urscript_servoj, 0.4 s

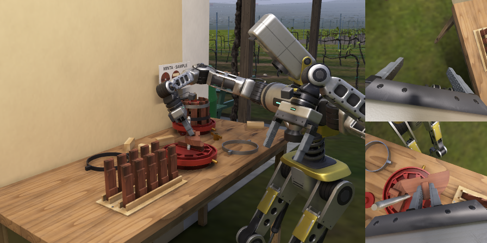R joints 113 47 -115 89 -47 96 63, 400 -223 168, -44 23 -87, 45 89 0, 17. L joints 80 75 -44 110 -94 103 -149, 428 379 285, 44 0 -90, 0 -100 0, 110. Torso joints 350. Base. Camera 1029 1068 598, -40 -88 -26, -91 42 -1
servoj([1.9752, 0.8207, -2.0145, 1.5451, -0.8244, 1.6758, 1.1073]) # right
rq_move(215) # right
servoj([1.4047, 1.3138, -0.7676, 1.9242, -1.6455, 1.8040, -2.5982]) # left
rq_move(0) # left
set_torso([0.350])
set_base([0.000, 0.000, 0.0000])

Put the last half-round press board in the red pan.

servoj([1.8666, 0.6212, -2.0072, 1.3125, -1.0176, 1.8440, 0.5129]) # right
rq_move(254) # right
servoj([1.4049, 1.3145, -0.7671, 1.9248, -1.6445, 1.8038, -2.5981]) # left
